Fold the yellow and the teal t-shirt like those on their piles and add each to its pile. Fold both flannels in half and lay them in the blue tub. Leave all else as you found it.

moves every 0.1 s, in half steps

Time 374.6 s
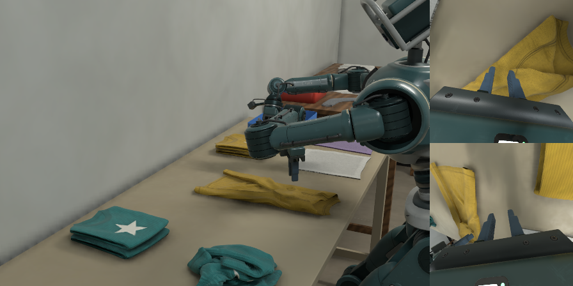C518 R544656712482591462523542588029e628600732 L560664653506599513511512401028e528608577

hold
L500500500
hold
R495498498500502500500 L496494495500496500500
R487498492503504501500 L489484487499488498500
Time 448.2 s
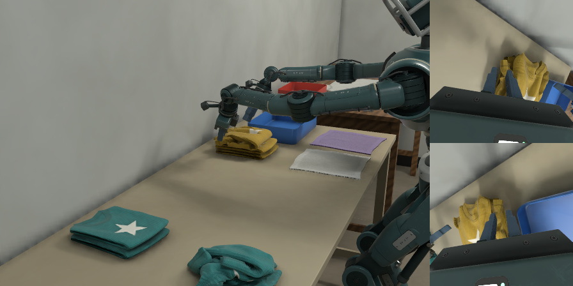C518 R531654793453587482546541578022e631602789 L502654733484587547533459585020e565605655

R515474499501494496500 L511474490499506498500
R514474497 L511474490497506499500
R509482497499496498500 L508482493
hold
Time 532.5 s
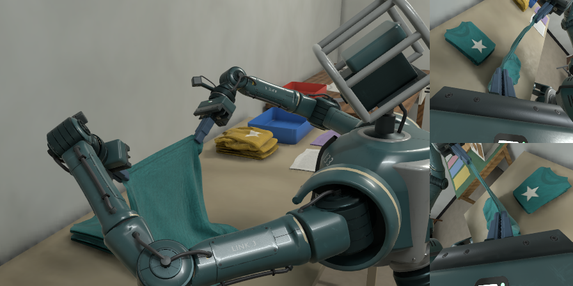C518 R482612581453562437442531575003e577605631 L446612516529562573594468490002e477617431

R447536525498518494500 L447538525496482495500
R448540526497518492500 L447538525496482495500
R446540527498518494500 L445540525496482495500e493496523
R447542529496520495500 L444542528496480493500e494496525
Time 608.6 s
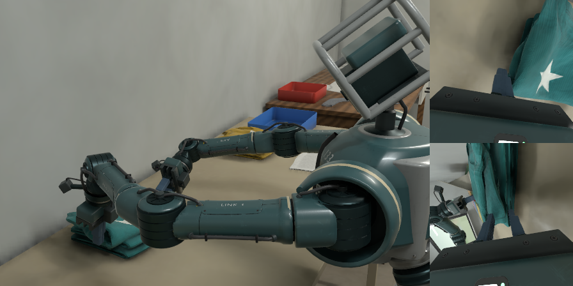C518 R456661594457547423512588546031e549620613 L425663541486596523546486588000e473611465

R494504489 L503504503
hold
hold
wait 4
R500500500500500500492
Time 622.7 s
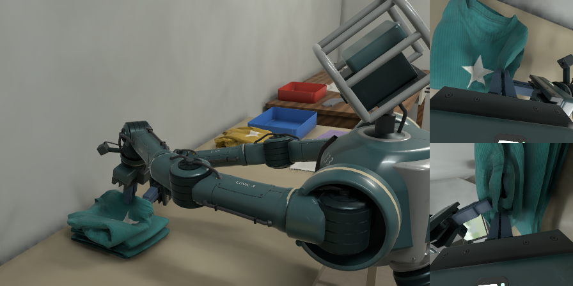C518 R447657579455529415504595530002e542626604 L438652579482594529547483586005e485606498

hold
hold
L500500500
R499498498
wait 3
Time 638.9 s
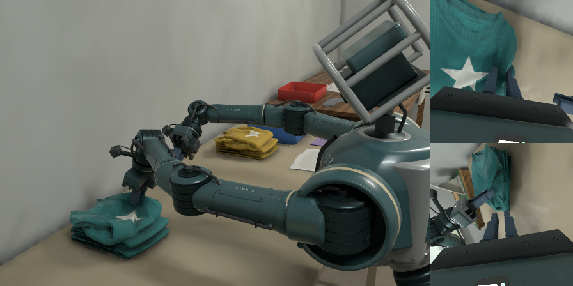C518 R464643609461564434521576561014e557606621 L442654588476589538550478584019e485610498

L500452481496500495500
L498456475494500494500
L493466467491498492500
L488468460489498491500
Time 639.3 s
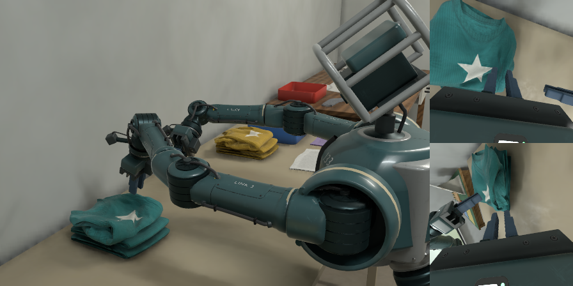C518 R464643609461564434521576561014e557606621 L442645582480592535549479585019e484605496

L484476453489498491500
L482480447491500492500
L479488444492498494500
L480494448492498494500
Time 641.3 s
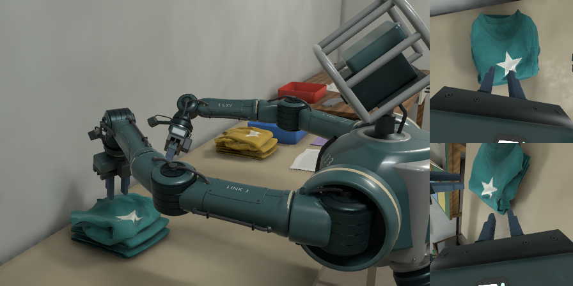C518 R460642601468576444482553583027e551602617 L434641562488595529581493558028e477603482

R490500484521478512500 L496502489498530507500
R490500482522478514500 L496502489498530507500
R490500482522478514505 L494504489499530509504
R489502480522478514500 L494504489499530509500
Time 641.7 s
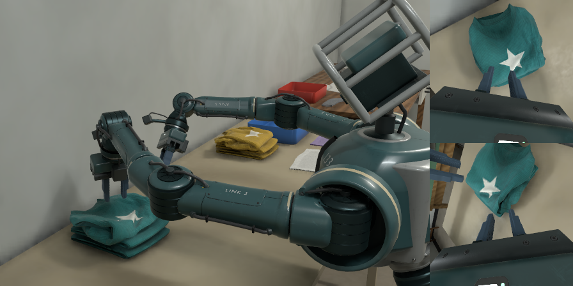C518 R458642597469582452464537586032e549600615 L433641559489595530592498539032e476604480

R489502480522476514503 L494502489498532507500
R488500483522476514500 L494502489498532507500
R488500483522476514500 L494504489499532509504
R488502483521476512500 L496506489499532509500e495500487
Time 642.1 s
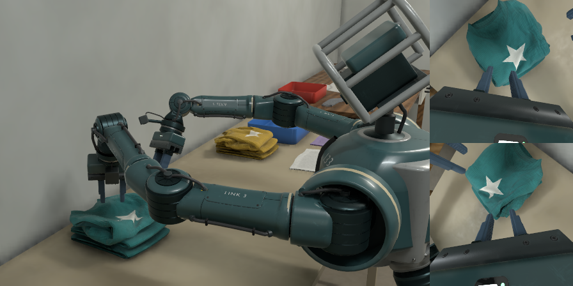C518 R455642593468586460446519582035e548598613 L432642557491595531599505516036e476605478

R489504480520474510500 L496506489499530509500e494496489
R489506480520472508500 L494506489499530509500
R489508480519472506503 L494506489499530509500
R488508483518474504500 L494508489498530507500
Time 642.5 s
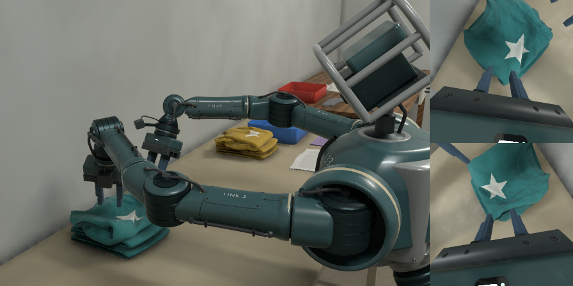C518 R453643589471590466430504571038e544597609 L431643555492594532599511493036e475605475

R487510481520474504500 L494510489496530508503
R488512483521474505500 L494512489497528510500
R490514484519476506500 L497514491499528509500
R491516486516476505500 L498514494499528509500
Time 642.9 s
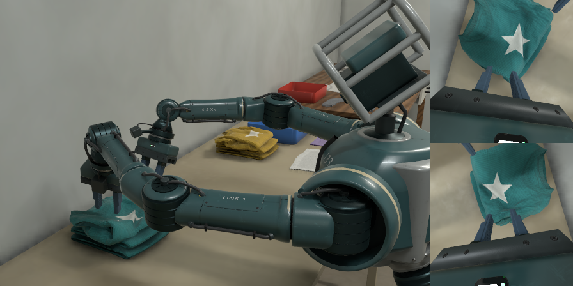C518 R450646585473593475418492556038e540596604 L430646552493595532594517471039e475607473

R492516488516476505500 L499514496498526507500
R495518491514480504500 L499518498498522507500
R497520492511484502500 L499522498499516504500
R497528492 L501528502
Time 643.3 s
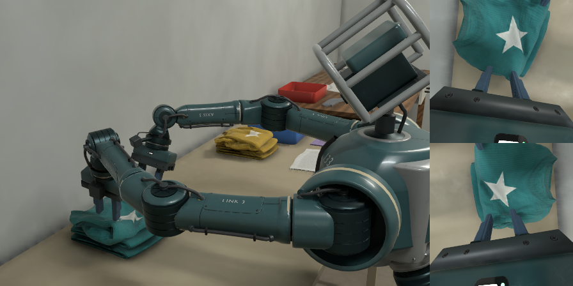C518 R449650583474595480411485543038e538597602 L430650552493595532588520458039e474609473

R496536493503498501500 L501534504500502500500
R496542495 L504542505
R499542496 L504542505
R499528498 L502528506
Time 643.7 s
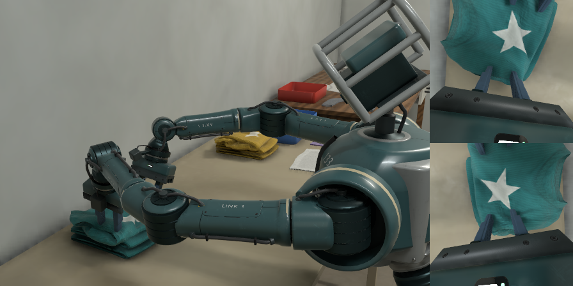C518 R449659582474595481411485543038e537601601 L430658553494595532588520457039e475613473

hold
hold
hold
R501478504 L499478498
R504454505 L501454496e499472490
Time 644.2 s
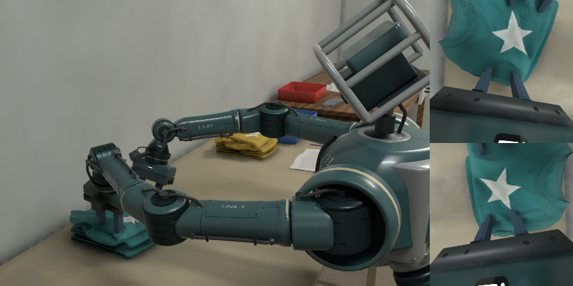C518 R449658583474595481411484543038e537601601 L430657553494595532588520457039e475613473

R507440502 L504442488
R512444498501500497500e507464502 L506444481
R521450488503500497500e513462508 L510448467497500499500
R531456481503502497500e520460514 L519454456497500499500
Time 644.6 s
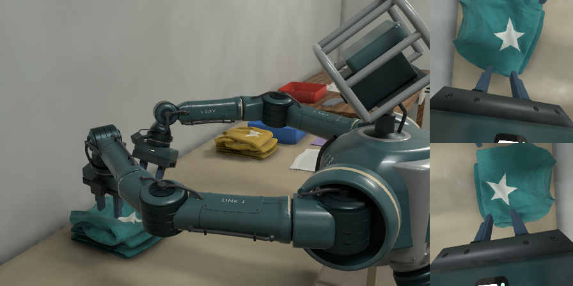C518 R451646582475595482411485543038e539594603 L432646549494595531588520457039e474607469

R538464476505502496500e520466516 L524464447497500497500
R538474476504500494500e520476514 L523474450497500497500
R524486483e511484507 L515486470
L505496490
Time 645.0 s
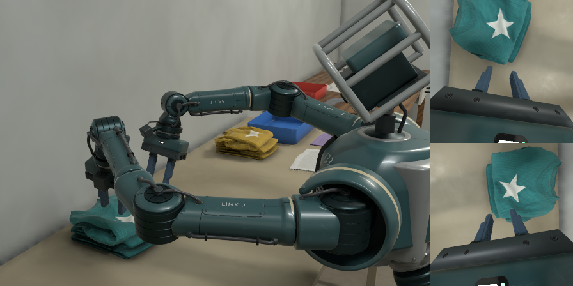C518 R458639577477596484411486543038e543588605 L436639540495595530589518457039e472605458

hold
hold
R496500506496508501500 L492500503503492497500
R490500514491516505500 L486500503507484496500
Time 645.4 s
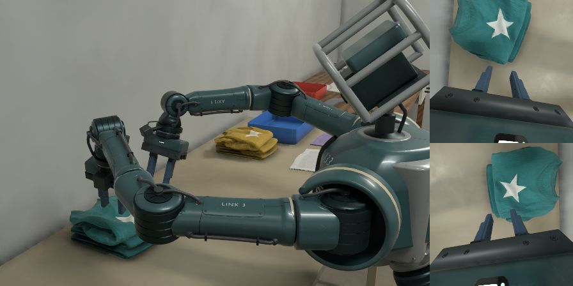C518 R458640578477596484412486545038e543588606 L436639540495595530590517459039e472605459

R488500521489522506500 L481502507509480495500
R486500522489524506500 L479502507511478494500
R484500520487524506500 L479502507513476494500
R484502522487524506500 L477502508512474492500
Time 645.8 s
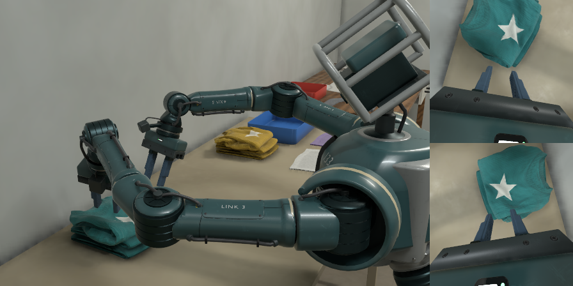C518 R455640582469593480421487560038e545589608 L431640541494593537596516476039e472607458

R483504525487526506500 L477502508512474492500
R481504525487528506500 L478504510514472493500
R481504525486530507500 L475504508514470493500
R481504525486530507500 L474504511514472491500
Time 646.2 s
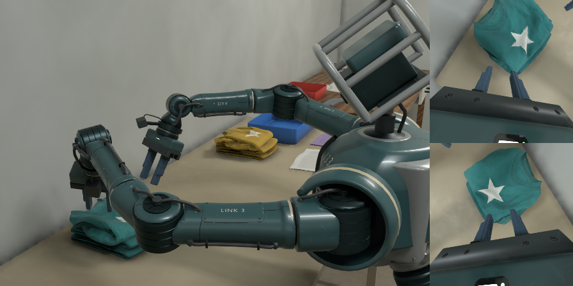C518 R451640588461589478436490576038e547592611 L426640543491589544599512498039e472609458

R479506526486530507500 L475506513514470491500
R479506526486530507500 L475508513514470491500
R479506526484530508500 L475506513516470490500
R477506527484530508500 L475506513516470490500
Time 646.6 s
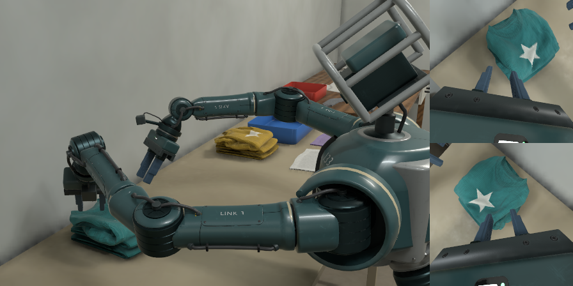C518 R447642593451584478455497589038e548594613 L421642545486585551598503520039e473611459

R477508525481528507500 L475508515517472488500
R478510522479526507500 L477510514519474487500e499508503
R478512522477526506500 L477512514518476485500
R479512520477524506500 L477512514518476485500
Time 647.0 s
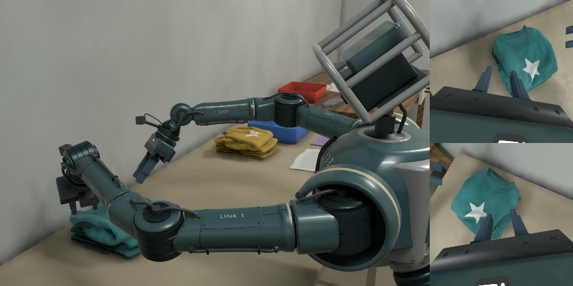C518 R442644599443578476474510596038e549598614 L416644548483579559592490539039e473614459

R479512520479524505500 L478514516518476485500
R480514522479524505500 L477516514517476488500
R479516520479522505500 L480516515517478488500
R479516520480522505500 L482516515517478488500
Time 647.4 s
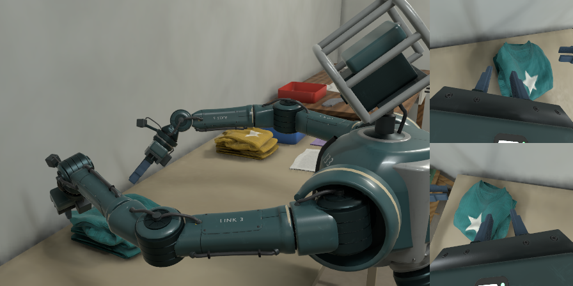C518 R438647603435572475490525596038e548603614 L411647552480572566582475552039e473618461

R481516517482520504500 L482514515515480488500
R482514515483518506500 L483516512513480489500
R484516514483518506500 L483514512513482489500
R486512513487516505500 L487512511512484492500
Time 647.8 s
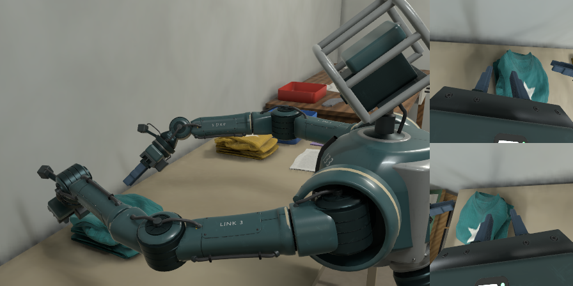C518 R434650607429566475503538593038e547608613 L407650554476567570571463560039e474621464

R492506507492510503500 L494508506
R496502501
L499500498500500500500
hold
hold
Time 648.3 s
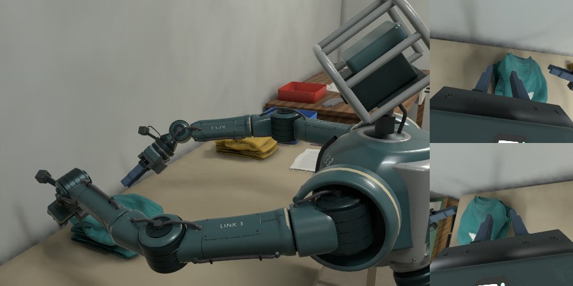C518 R433651608427565476506541591038e547609613 L406651555474565571568460561039e474622464

L500500500
R497504499 L499504504
R492510496 L498510513
R489516491 L499516522501500502500
R486520490501500502500 L501520527
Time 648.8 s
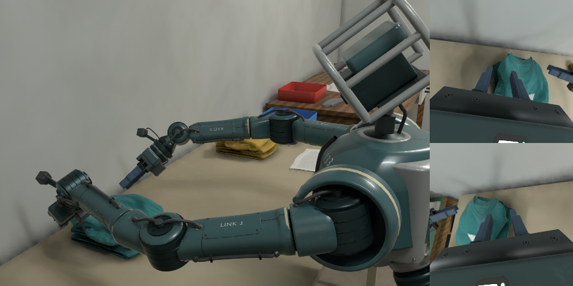C518 R431653607427565476506541591038e545610612 L406653558474565571568460561039e475622467

R483522489 L500522525503498503500
R482522491503498501500 L501522527
R484520491503498501500 L500522525501500502500
R487518492501500504500 L500518523501500502500
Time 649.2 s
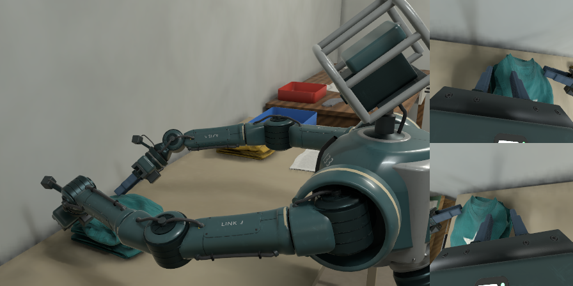C518 R428658604427564476505540592038e542613607 L406658563473564572568460561039e476624473

R492514494 L499512515
L500506506501500502500
L501500502
hold
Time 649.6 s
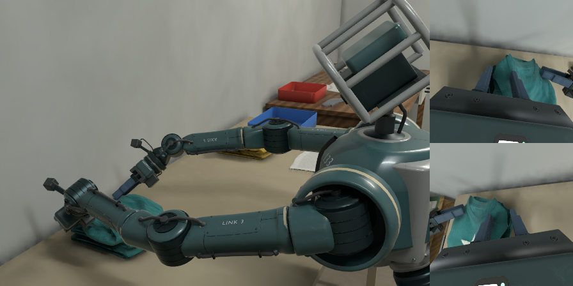C518 R427660604426563477505539592038e541615606 L406660565472563572569461561039e477625475

hold
hold
R497500499500500500492 L501500502500500500491
R497500499500500500485 L501502502500500500484
R499502498
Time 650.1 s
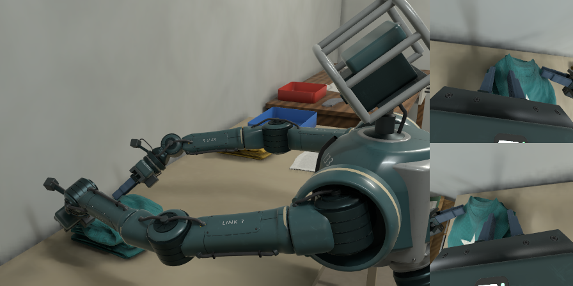C518 R427660603426563477505539592023e541615606 L406660566472563572569461561024e477625475

R500502500500500500488 L500502500500500500490
R500502500
R497502499500500500493 L501502502500500500491
hold
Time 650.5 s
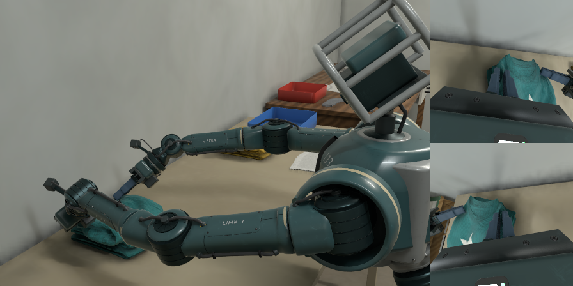C518 R426660603426563476505539592007e541615606 L406660566472563572569461561008e477625475

R500502500500500500495 L501502502500500500495
R500502500 L500502500
L500502500
L500502500
hold
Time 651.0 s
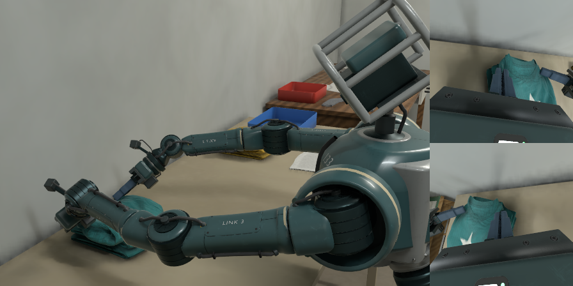C518 R426660603426563476505539592003e541615605 L406660566472563572569461561003e477625476

hold
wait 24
R503482497504496501500 L501480497499504503500
R506462494507492502500 L502460495498508505500
R508450493509490501500 L504448492496512508500
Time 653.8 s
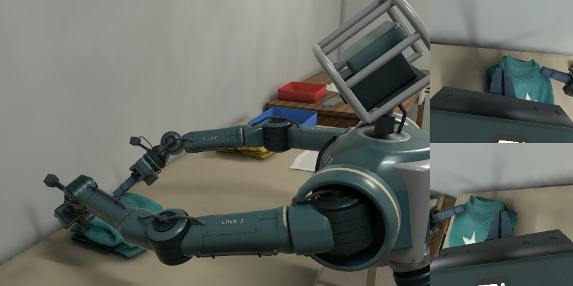C518 R427656603426563476502537593003e541613607 L407656565473563572571463559003e477624474

R509452490509486501500 L508452493497514510500
R513452487511480502500 L511454488497520510500
R516454484511476502500 L514454485495524510500e490472484
R518458483513474502500 L518456483493528511500
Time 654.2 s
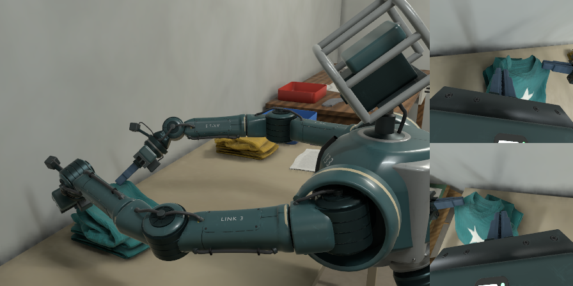C518 R429646600429564471489530595003e543608609 L409646563479564574581469550003e475619471

R521458482513470502500 L521458480493530511500
R524460479511468502500 L524460479495530510500
R528460478508468504500 L528458478497530510500
R535460478508468504500 L532460476497532510500
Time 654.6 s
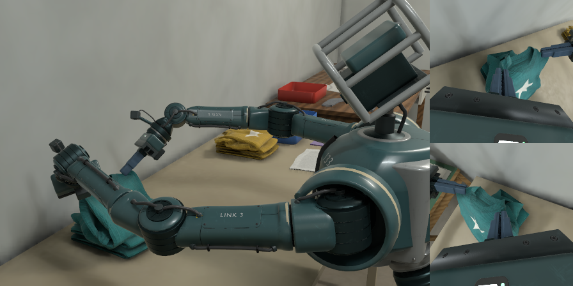C518 R434637595435566461467521592003e545604611 L414637559490565575592478532003e474615467

R538462476509468501500 L535462473497534510500
R540466476509466501500 L539466472499534509500
R542472475508466504500e513482513 L541472471498532507490
R545480476506468504500e518490517 L541480471500532506500
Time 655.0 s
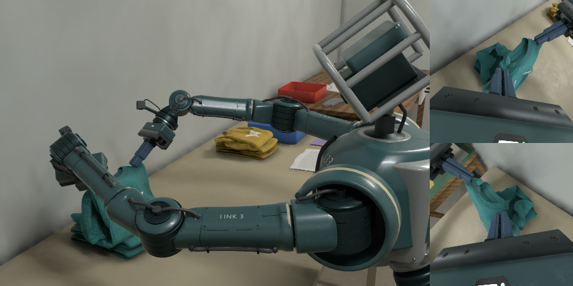C518 R443630590444567451445515582003e548601614 L422630553504566575598484509003e473613463

R545484476504470505500e518498517 L541484473502532506500
R545486478502470506500 L543488472502530506500
R547488477502470506500 L545488472504528505500
R547492477502472506500 L545490472504528505500
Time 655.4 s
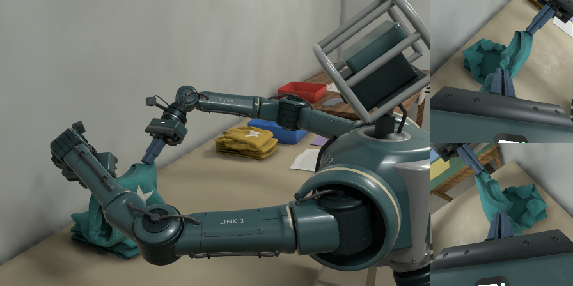C518 R452627584453566441428510568003e552601617 L432627548517565574598489487003e473615457

R545496478502474506500 L543494472504526505500
R542498481501476504500 L540498474504524505500
R538498483501480504500 L534498476503522503500
R525500492501488502500 L520500485501514502500
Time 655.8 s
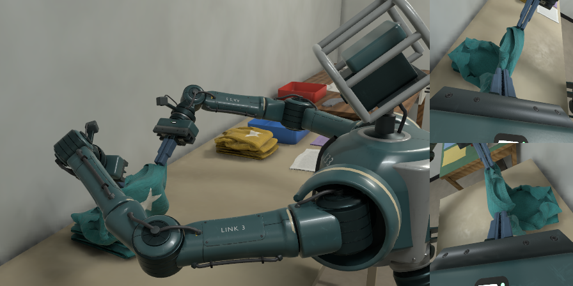C518 R461626579461565434417506555003e556603620 L441626543528563572595493469003e473617452

hold
R501502504
L497502497
hold
hold
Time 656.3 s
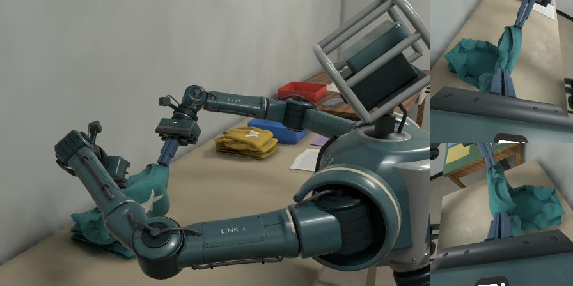C518 R462626579463564433415506553003e556603621 L442626543530564571594494466003e473618452

hold
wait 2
R511506496504494505500 L508504493500506506500e500496487
R524510490508488510500 L521508487502512512500
R531512485510484511500 L526510485503516516500
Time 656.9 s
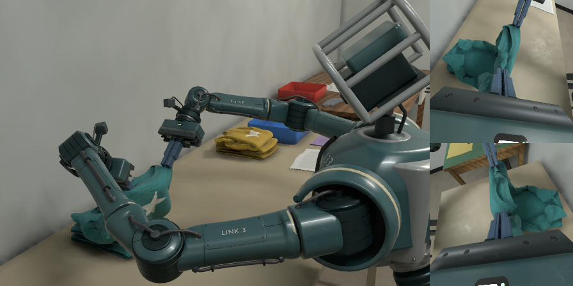C518 R465627577463565433412500548003e558604622 L445626541530564570592500461003e473618449

R533512485511482513500 L528514484504518518500
R532516483511480513500 L530516483504520518500
R532518483512480515500 L530516481505520520500
R534518482512478515500 L530518481505520520500
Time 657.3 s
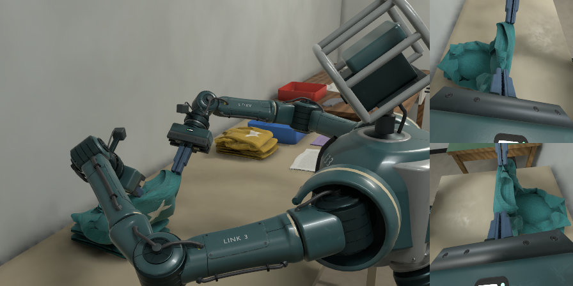C518 R472630572466566433407486534003e562605625 L452630538531566568584514448003e474621444

R535518484512476517500 L530520483505522520500
R535522484513476519500 L532522483505524521500
R533526485515476518500 L531524481506524523500
R533530485517476518500e515504507 L530528481506524523500
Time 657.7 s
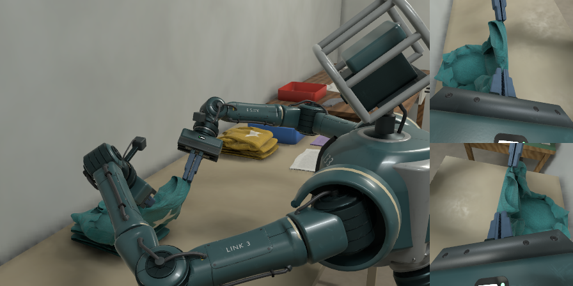C518 R479634568468568434406471515003e566608627 L459634535532568566571529436003e476624439

R533532486517476518500e520504508 L530532481505524526500
R533534486515476520500e522508509 L530534481505524526500
R532536487515474520500 L528536482505524526500
R530538488517474519500 L526538483505526526500
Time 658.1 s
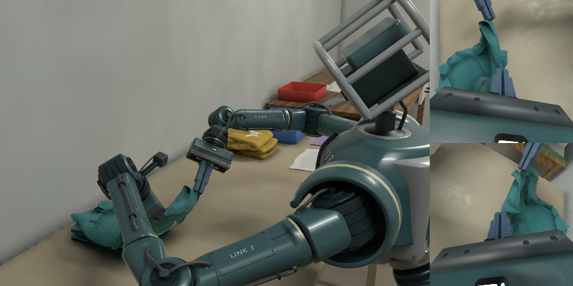C518 R486641565470571436410456493003e570610629 L466641531531571563551543426003e479627433

R528538488517476519500 L524538483505526526500
R526538489517474518500 L525536485505526526500
R524536490518474517500 L523536486502526525500
R522538490520474514500 L519536487501526523500
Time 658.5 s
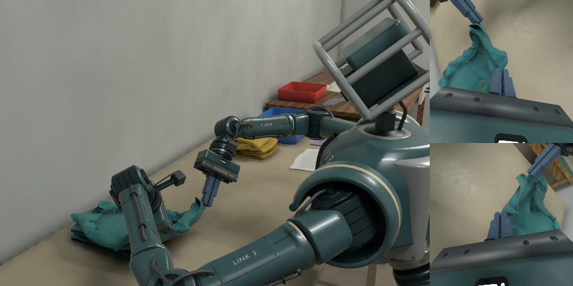C518 R491648562472575440420447471003e573612629 L471648528529575559527553419003e481630430

R522538490520474514500 L519538487500526523500
R520538491517474513500 L515538488500526525500
R518536492517474513500 L515536488500526523500
R516536492517476513500 L514536491501524521500
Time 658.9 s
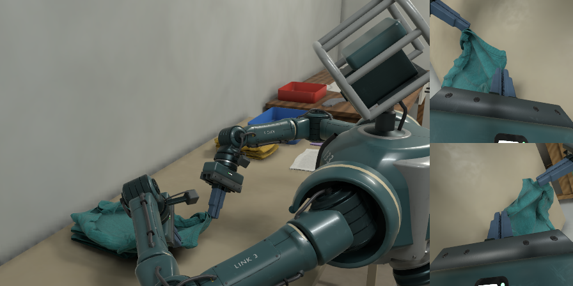C518 R495656560475580445434444450003e573614629 L475656526527580554502555417003e482632428

R516538492517476513500 L514536491501522521500
R516538492517476511500 L514536491499522522500
R514538493516476509500 L511536490498522520500
R513538494516478509500 L509538490498522518500
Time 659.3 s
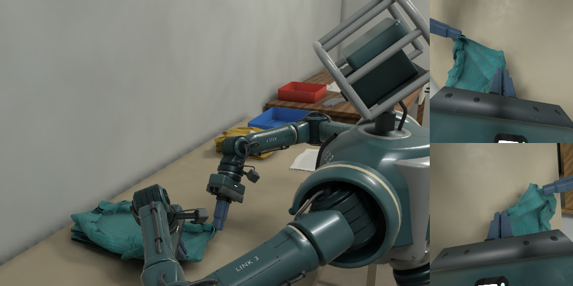C518 R498663559477584450449446433003e572616629 L477663524524584549480554418003e483633427

R513538495513480508500 L510538492497520516500
R513536495513482508500 L511536494499520515500
R509532497513484506500e494498500 L509530495498518513500
R506518498508490504500 L504518494499510509500e497500497
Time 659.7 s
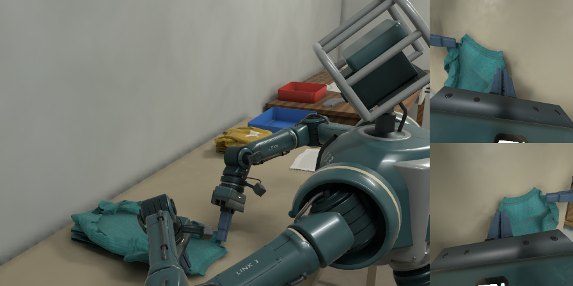C518 R500671558478587455461450423002e571617628 L480671523522587545463550421003e484636426

R502506499 L501506497
hold
hold
R500500500
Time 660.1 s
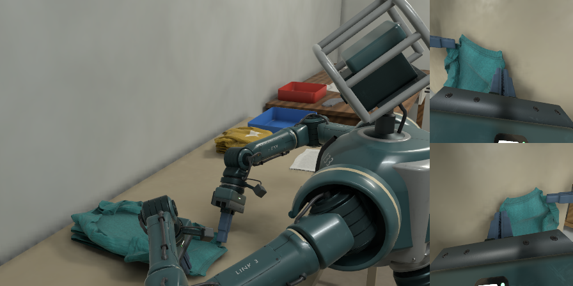C518 R500671558478587455462450422002e571617628 L479671523522587545463550422003e484635426

hold
hold
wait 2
R500500500500498500520 L500500500500500500519
hold
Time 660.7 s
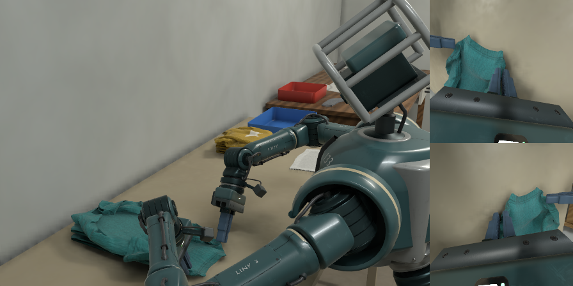C518 R500671558478587455462450422013e571617628 L479671523522587545463550422010e484635426

hold
hold
hold
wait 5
R504494505500500500503 L498494494500500500503
